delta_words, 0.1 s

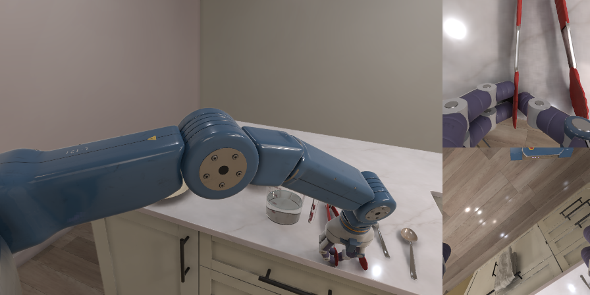R 306 187 82, 0 100 0, -50 0 87, 126, tips 0 -75 146, 12 74 147, -12 74 147. L 294 494 505, 8 94 34, 97 1 -25, 0, tips 0 8 145, 12 -9 146, -12 -9 146. Camera 1429, 1 40 92, 100 -3 0

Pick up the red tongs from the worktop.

R right 0 tipaway 0 L left 3 up 5 tipnear 1 cw 1t500478487i500518491m500518491
